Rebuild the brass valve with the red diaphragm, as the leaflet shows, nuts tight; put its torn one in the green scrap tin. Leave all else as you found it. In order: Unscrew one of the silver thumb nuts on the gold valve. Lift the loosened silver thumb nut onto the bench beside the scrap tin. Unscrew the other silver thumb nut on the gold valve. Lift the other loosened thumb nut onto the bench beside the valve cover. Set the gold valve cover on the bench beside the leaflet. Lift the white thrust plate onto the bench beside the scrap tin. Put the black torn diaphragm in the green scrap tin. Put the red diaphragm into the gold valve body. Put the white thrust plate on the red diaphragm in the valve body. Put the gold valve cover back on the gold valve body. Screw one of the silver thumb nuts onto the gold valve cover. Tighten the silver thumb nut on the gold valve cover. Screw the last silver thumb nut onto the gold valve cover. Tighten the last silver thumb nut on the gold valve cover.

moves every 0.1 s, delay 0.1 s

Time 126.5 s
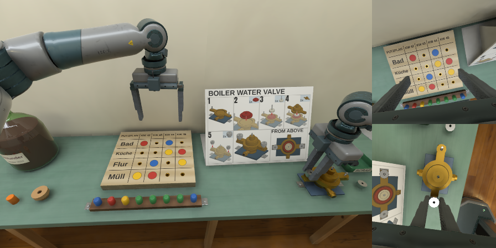C538 R606624339500600500494500400025e658544273 L477590373500600500600500496128e402531333

R499498499500522500510e499497502
R499498499500486500508
R499498499500457500500
R500499499500439500500
R500500499500432500500e499499502
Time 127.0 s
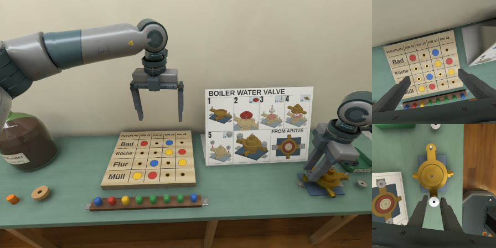C538 R606624339500600500493500400033e658544273 L477591373500600500600500496128e402531333

R499499499500430500500
R499498499500429500500
R499499499500429500500
R499499499500429500500e500501501
R499499499500429500500
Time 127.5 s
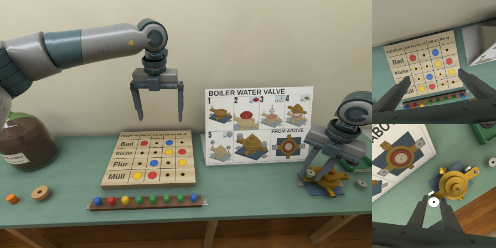C538 R606624339500600499582500443033e658544273 L478590373500600500600500496128e403531333

R499498499500429500500
R499498499500429500500e500499501
R499499500500429500500
R499499499500429500500
R499499499500429500500e499499502
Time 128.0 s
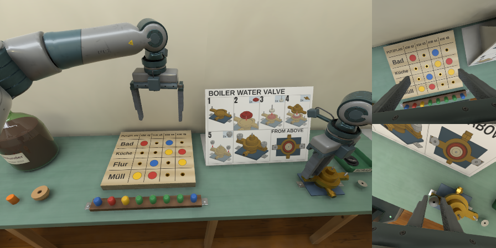C538 R606624339500600500590500543033e658544273 L478590373500600500600500496128e402531333

R499499499500429500500
R499499499500429500500
R499498500500429500500
R499499499500429500500e499499502
R500499499500429500500
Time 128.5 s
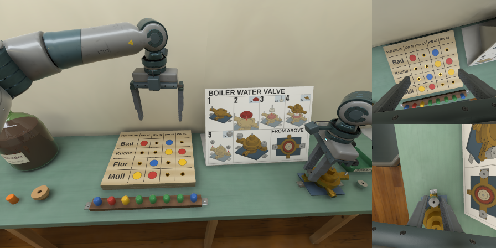C538 R606624339500600500508500600033e658544273 L477590373500600500600500496128e402530333

R499499499499429500500
R499498499499429500500
R499499499500429500500e499499502
R499499499500429500500
R499499499500433500500
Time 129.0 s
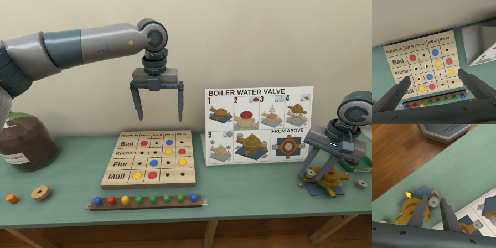C538 R606624339500600500418500557033e658545273 L478590373500600500600500496128e402531333

R499499499500452500500
hold
hold
hold
hold
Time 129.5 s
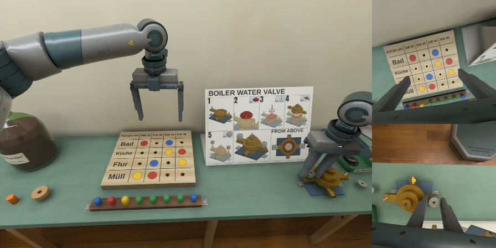C538 R606624339500600500400500508033e658545273 L477590373500600500600500496128e402531333

hold
R499498499500523500485
R499498499500546500500
R499498499500563500500e499498502
R499498499500569500500
R499498499500571500500
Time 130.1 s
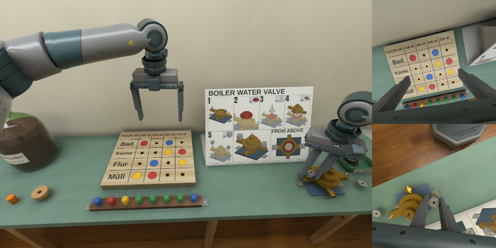C538 R606624339500600500417500556026e658545273 L477590373500600500600500496128e402531333

R499498499500571500490e499498502
R499498499500571500500
R499498499500571500500
R499498499500571500500e499498502
R499498499500571500500
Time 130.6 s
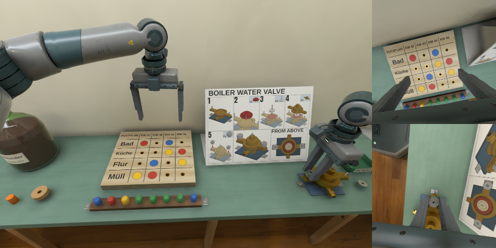C538 R606624339500600500507500600026e658545273 L477590373500600500600500496128e402530333

R499498499500571500500
R499498499500571500500
R499498499500571500500e498499504
R499498499500571500500
R499498499500571500500
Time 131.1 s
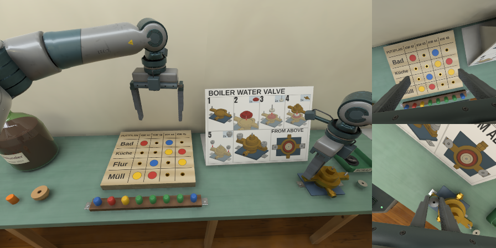C538 R606624339500600500590500544026e658545273 L477590373500600500600500496128e402531333

R499498499500571500500e499497502
R499498499500571500500
R499498499500571500500
R499498499500571500500
R499498499500571500500e499498502
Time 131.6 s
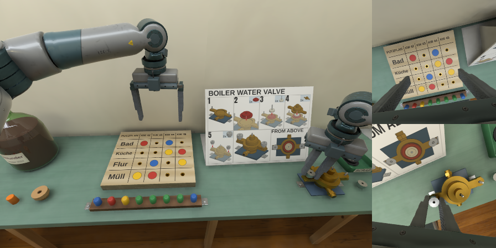C538 R606624339500600500583500445026e658544273 L477590373500600500600500496128e402531333

R499498499500571500500
R499498499500571500500
R499498499500571500500e499497502
R499498499500568500500
R499498499500548500500
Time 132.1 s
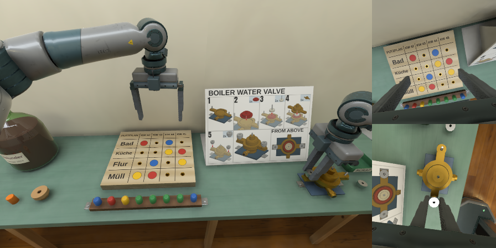C538 R606624339500600500494500400026e658544273 L477590373500600500600500496128e402530333

R499498499500522500510
R499498499500486500507
R499498499500457500500
R500499499500439500500e499499502
R500499499500431500500
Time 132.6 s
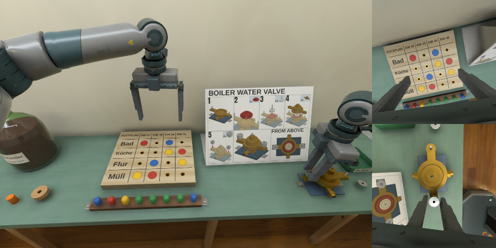C538 R606624339500600500493500400033e658544273 L477590373500600500600500496128e402530333

R499499499500429500500
R499499499500429500500
R499499499500429500500e498500504
R499498499500429500500
R499498499500429500500
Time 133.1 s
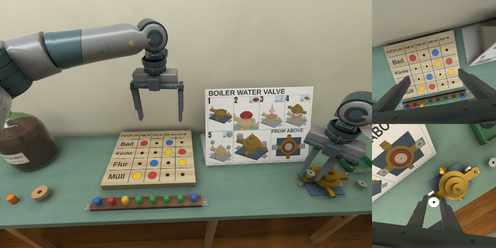C538 R606624339500600499582500443033e658544273 L478590373500600500600500496128e402531333

R499499499500429500500
R499499499500429500500e499499502
R499499499500429500500
R499498499500429500500
R499498500500429500500
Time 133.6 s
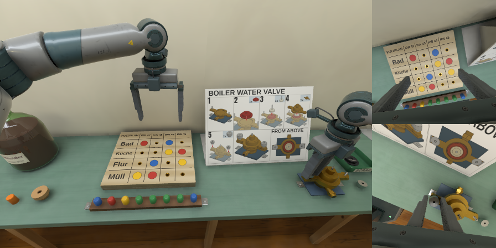C538 R606624339500600500590500543033e658544273 L477590373500600500600500496128e402531333

R499499499500429500500e499499502
R499499499500429500500
R499499499500429500500
R499498499500429500500
R499499499499429500500e499500503
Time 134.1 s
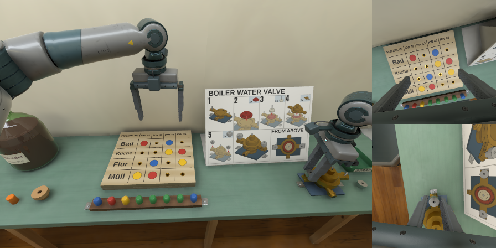C538 R606624339500600500508500600033e658544273 L478590373500600500600500496128e403531333

R499499499499430500500
R499499500499429500500
R499499499500429500500e499500502
R500499499500429500500
R500498499500429500500
